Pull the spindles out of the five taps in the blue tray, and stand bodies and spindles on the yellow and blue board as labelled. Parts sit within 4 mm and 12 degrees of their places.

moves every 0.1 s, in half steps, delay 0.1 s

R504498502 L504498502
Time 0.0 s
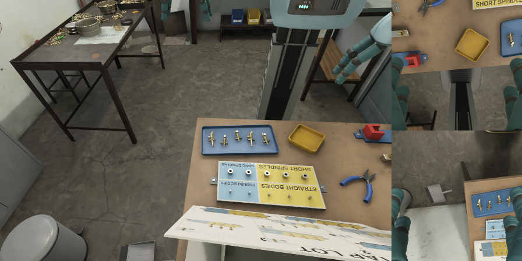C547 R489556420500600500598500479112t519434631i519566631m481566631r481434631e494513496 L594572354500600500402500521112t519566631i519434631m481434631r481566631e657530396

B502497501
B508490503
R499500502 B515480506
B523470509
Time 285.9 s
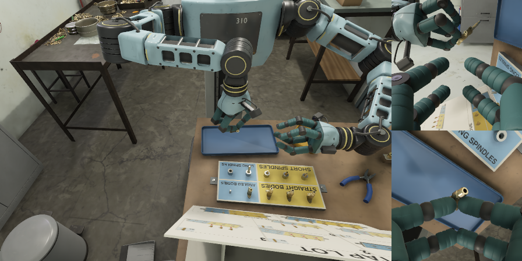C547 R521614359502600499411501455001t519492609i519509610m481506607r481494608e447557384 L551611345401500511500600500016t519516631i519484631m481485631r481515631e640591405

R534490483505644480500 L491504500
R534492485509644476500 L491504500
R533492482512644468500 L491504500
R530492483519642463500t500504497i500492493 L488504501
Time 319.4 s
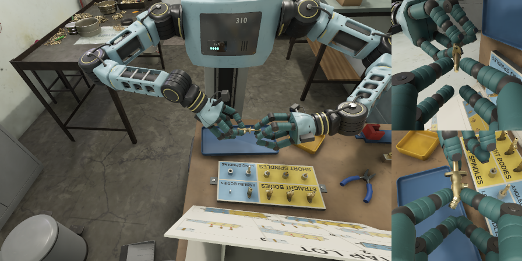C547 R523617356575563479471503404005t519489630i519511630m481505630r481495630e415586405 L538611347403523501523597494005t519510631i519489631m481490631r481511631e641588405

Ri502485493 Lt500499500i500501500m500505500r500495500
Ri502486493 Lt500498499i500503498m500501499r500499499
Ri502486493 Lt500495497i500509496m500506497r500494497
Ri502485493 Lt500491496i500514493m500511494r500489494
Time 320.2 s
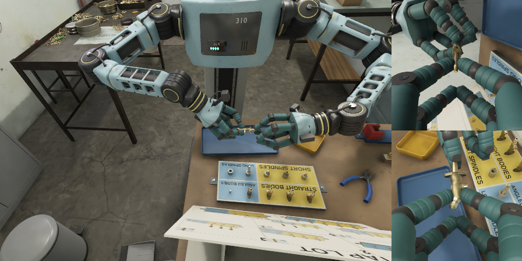C547 R523617356575563479471503404005t518490630i519511630m481505630r481495630e415586405 L538611347403523501523597494001t519508630i519491631m481494630r481506630e641588405

Ri502486494
Ri502485493
Ri502485493
Ri502485493
Ri502485493
Rt501509496i502485493
Ri501485493
Ri501485493
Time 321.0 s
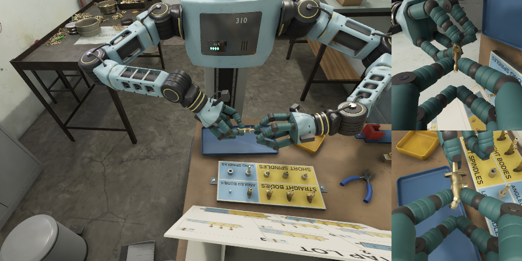C547 R523617356575563479471503404006t518490630i519511630m481505630r481495630e415586405 L538611347403523501523597494001t519508630i519491631m481494630r481506630e641588405

Rt500509496i501485493
Ri501485493
Ri501485493
Ri501485493
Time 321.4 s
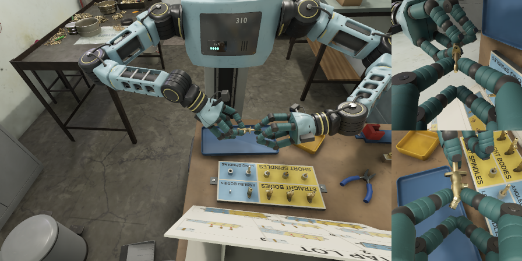C547 R523617356575563479471503404006t519490630i519511630m481505630r481495630e415586405 L538611347403523501523597494001t519508630i519491631m481494630r481506630e641588405

Ri501485493 L502498501
Ri501485493 L504498500
Ri501485493 L509496500
Ri501485493 L516494499
Ri501485493 L521492497
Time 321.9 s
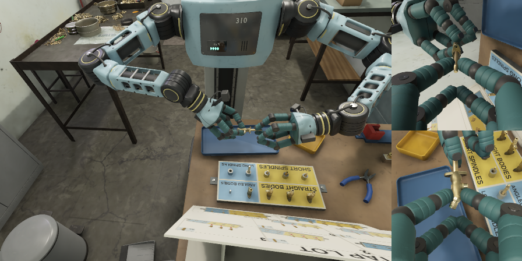C547 R523617356575563479471503404006t518490630i519511630m481505630r481495630e415586405 L538611347403523501523597494001t519508630i519491631m481494630r481506630e641587405

Ri501485493 L524492496
Ri501485493 L520494496
Ri501485493 L514496498
Ri501485493
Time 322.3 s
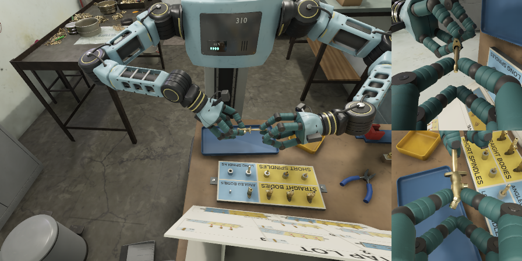C547 R523617356575563479471503404006t518490630i519511630m481505630r481495630e415586405 L542610346403523501523597494001t519508630i519491631m481494630r481506630e642586406

Ri501485493
Ri501485493
Ri501485493 L499498502
Ri501485493
Ri501485493
Ri501485493
Ri501485493 L499498502
Ri501485493
Ri501485493
Ri501485493 L499498502
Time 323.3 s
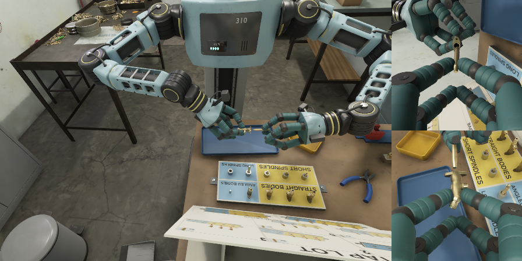C547 R523617356575563479471503404006t518490630i519511630m481505630r481495630e415586405 L543610346403523501523597494001t519508630i519491631m481494630r481506630e642586406

Ri501485493
Ri501485493
Ri501485493
Ri501485493
Ri501485493 L504498502496500498500
Ri501485493 L510496502494502495500
R495494497513510495500e498492499 L520492500478508485500
R491490491531524490500 L529488500460516473500
R481482480559546483500 L525488494442526460500
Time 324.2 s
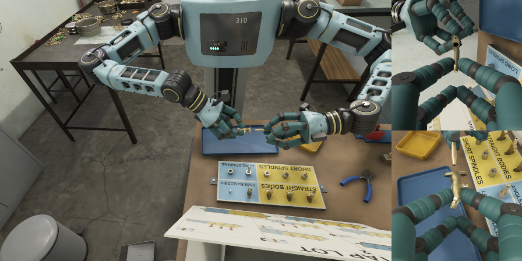C547 R523617356575563479470504405006t518490630i519511630m481505630r481495630e415586405 L544609346403525501525596490001t519508630i519491631m481494630r481506630e642585407

R474476470583564477500t500510496i501484493m500483491r500516491 L515492487429536449500
R469470463603578473500t500513494i501480490m500479487r500520488 L500496476424544445500
R466468460613586471500t500515493i501477488m500476485r500524486 L488500468425550443500
R465466457617588471500t500517491i501473485m500473482r500527483 L481502465428558442500
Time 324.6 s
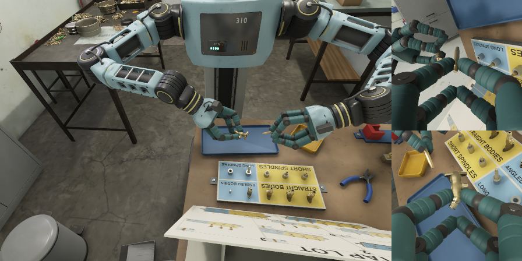C547 R520614352576563481447542426005t518490630i519511630m481505630r481495630e414584405 L547609344412548504541579454001t519508630i519491631m481494630r481506630e641582403

R465468457619590471500t500519490i501470482m500470479r500529480e502478492 L477502463432562442500
R472474456618590473500t500521488i501468479m500467475r500532476 L476502462436568444500e428472414
R481482451618590473500i501468479 L474502461442572444500
R491494447619588476500i501468479m500468476 L474502461448578445500
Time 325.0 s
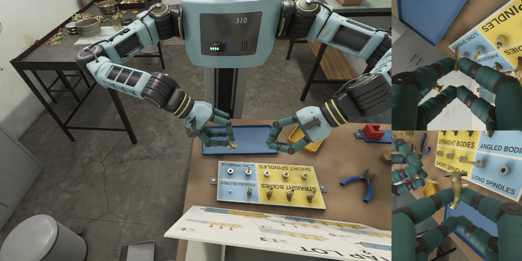C547 R514609345577562485437577496004t518490629i519511630m481505630r481495630e415582404 L545610338433574507538542417001t519508630i519491631m481494630r481506630e633580391

R499504445621588477500i501468479 L475502464455580446500
R506512443620588479500 L477502469464574450500
R509516442621588481500 L480502476473560459500
R512516441616584483500 L486502487482540472500
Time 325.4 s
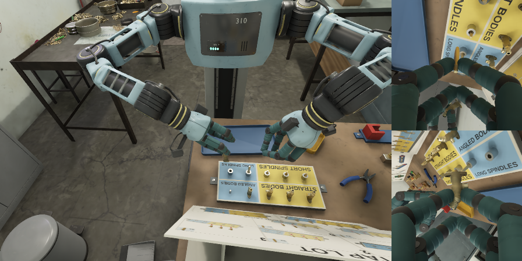C547 R514609336578561488462561569004t518491629i519511630m481505630r481495630e419580400 L541611332460591508506511401001t519508630i519491631m481494630r481506630e619575379

R512516441609578484500 L494500495492522485500
R512516441583562488500 L498500499496510494500
R512516441554542492500
R512518446528522497500
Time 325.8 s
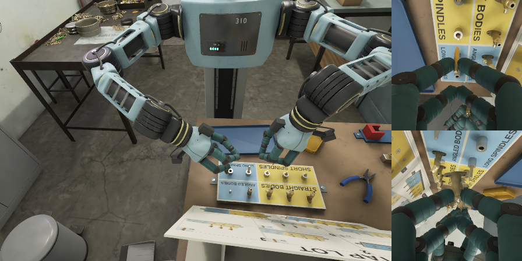C547 R515612327579560492503510599004t518491629i519511630m481505630r481495630e426580394 L540612330472596507489504401001t519508630i519491631m481494630r481506630e613572376

R509522451512510499500
R507530466
R503540479
R502542492
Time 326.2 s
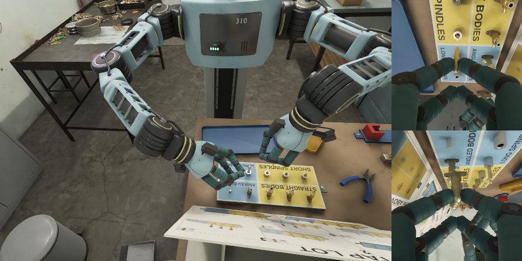C547 R517615319580560492512497599004t518491629i519511630m481505630r481495630e434581389 L540612330473596507489504401001t519508630i519491631m481494630r481506630e612572375

R501536498t500516492i501473484m500473481r500527482
R499524502t500511495i501481490m500480488r500519489
Rt500508497i501485493m500485492r500515492
Ri501485493
